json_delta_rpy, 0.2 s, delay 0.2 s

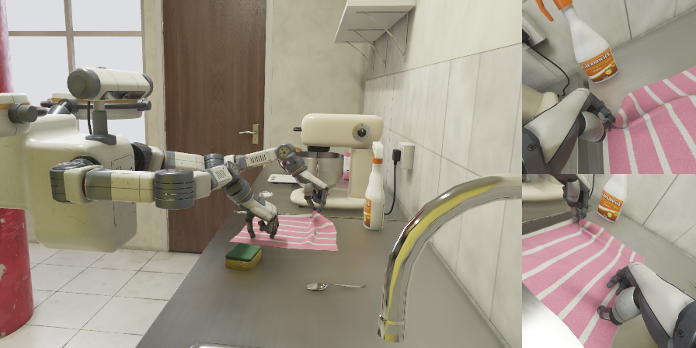R 472 91 925, -5 24 -97, 99 15 -1, 25, tips 15 19 125, 15 74 126, 6 44 74, -10 40 66, -21 39 60. L 624 286 945, 0 -23 -97, -100 -6 1, 0, tips 8 -45 121, 18 -52 124, 7 -45 63, -10 -43 56, -22 -42 51. Camera 610 -1075 1333, -12 97 -19, 99 13 2

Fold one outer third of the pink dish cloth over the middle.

{"right": {"position": {"x": -3.2, "y": -13.4, "z": -0.1}}, "left": {"position": {"x": 0.6, "y": -10.2, "z": 0.1}, "rotation": {"roll": -2.0, "pitch": -0.1, "yaw": 0.5}}}
